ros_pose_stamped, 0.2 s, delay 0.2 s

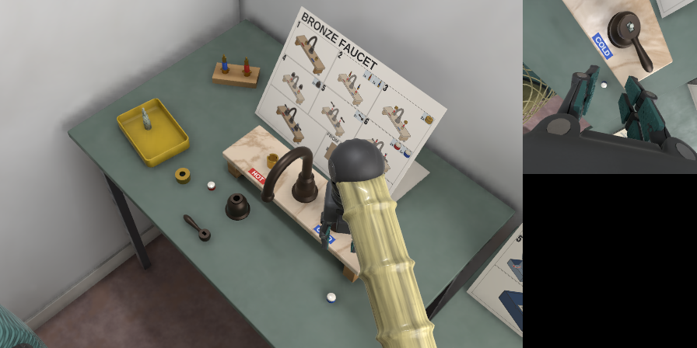R 525 -544 163, 0 0 -100, 16 -99 0, 42. Camera -13 -563 1129, 54 18 -82, 29 -96 -1
pose: {position: {x: 0.5246, y: -0.5444, z: 0.1629}, orientation: {x: -0.997, y: -0.078, z: 0.000, w: 0.001}}
gripper: {position: 0.0424}

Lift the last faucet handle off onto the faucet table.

pose: {position: {x: 0.5885, y: -0.5346, z: 0.1896}, orientation: {x: -0.908, y: -0.418, z: 0.000, w: -0.002}}
